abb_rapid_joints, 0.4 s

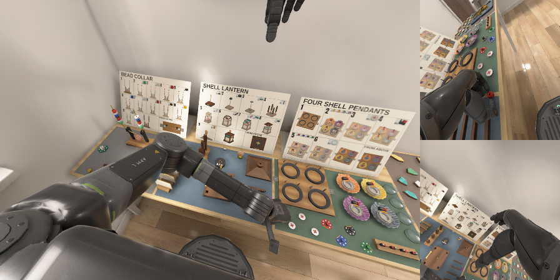R joints 128 14 -78 83 -91 102 -112, 438 -3 578, 0 0 -100, 100 0 0, 96, tips 15 -12 123, 21 106 124, 4 106 125, -13 107 122, -28 104 102. L joints 62 1 -110 95 30 -48 50, 272 -176 1, 0 1 -100, -38 93 1, 13, tips 17 -27 107, 17 -67 107, 6 -44 74, -10 -40 66, -22 -39 60. Torso joints 349. Base. Head 15 49. Camera 72 19 657, 63 17 -76, 25 -97 0
T_ROB_R: MoveAbsJ [128.1,14.2,-78.5,82.5,-90.9,101.7,-111.8], vmax, fine, tool0;
T_ROB_R: g_MoveTo 96.0;
T_ROB_R: Set_thumb [15.0,-12.1,123.1];
T_ROB_R: Set_index [21.1,105.7,124.2];
T_ROB_R: Set_middle [4.0,106.3,125.3];
T_ROB_R: Set_ring [-12.5,106.7,121.6];
T_ROB_R: Set_little [-28.1,104.4,102.2];
T_ROB_L: MoveAbsJ [61.7,1.2,-109.7,95.4,29.9,-47.5,50.0], vmax, fine, tool0;
T_ROB_L: g_MoveTo 12.8;
T_ROB_L: Set_thumb [17.3,-27.5,106.7];
T_ROB_L: Set_index [17.3,-67.0,107.4];
T_ROB_L: Set_middle [6.3,-43.6,73.8];
T_ROB_L: Set_ring [-9.6,-40.0,66.1];
T_ROB_L: Set_little [-21.5,-38.8,59.7];
Set_torso [348.6];
Set_base [0.0,0.0,0.0];
Set_head [14.8,49.1];

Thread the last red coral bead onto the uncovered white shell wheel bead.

T_ROB_R: Set_thumb [14.9,-12.0,123.1];
T_ROB_L: MoveAbsJ [61.0,1.2,-109.9,94.6,29.3,-47.0,49.9], vmax, fine, tool0;
T_ROB_L: Set_thumb [17.3,-27.6,106.7];
T_ROB_L: Set_index [17.0,-66.9,107.2];
T_ROB_L: Set_middle [6.3,-43.7,73.9];
T_ROB_L: Set_little [-21.3,-38.7,59.7];
Set_base [0.0,-0.2,0.0];
Set_head [14.7,49.0];
